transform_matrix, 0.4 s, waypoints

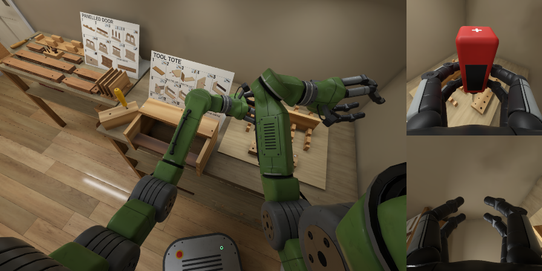R 376 -462 1215, -18 -97 -14, 1 14 -99, 36, tips 19 -26 147, 18 26 146, -18 26 147, -18 -26 147. L 526 -288 1052, 6 -94 -34, -100 -7 1, 35, tips 19 25 146, 18 -25 145, -18 -25 145, -18 26 146. Base. Camera 104 -11 1560, 55 -7 -83, -13 -99 0
right matrix: -0.983 0.014 -0.182 0.376 0.182 0.140 -0.973 -0.462 0.012 -0.990 -0.140 1.215; gripper: 0.036; thumb: 0.019 -0.026 0.147; index: 0.018 0.026 0.146; middle: -0.018 0.026 0.147; ring: -0.018 -0.026 0.147
left matrix: 0.028 -0.998 0.061 0.526 -0.338 -0.067 -0.939 -0.288 0.941 0.005 -0.339 1.052; gripper: 0.035; thumb: 0.019 0.025 0.146; index: 0.018 -0.025 0.145; middle: -0.018 -0.025 0.145; ring: -0.018 0.026 0.146
base: 0.000 0.000 0.000

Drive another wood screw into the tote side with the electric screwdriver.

right matrix: -0.965 0.031 -0.262 0.376 0.264 0.136 -0.955 -0.505 0.006 -0.990 -0.139 1.237; index: 0.018 0.026 0.147
left matrix: 0.013 -1.000 0.015 0.465 -0.341 -0.018 -0.940 -0.354 0.940 0.007 -0.341 1.016; gripper: 0.020; thumb: 0.018 -0.014 0.125; index: 0.018 0.025 0.115; middle: -0.018 0.024 0.115; ring: -0.018 -0.026 0.113
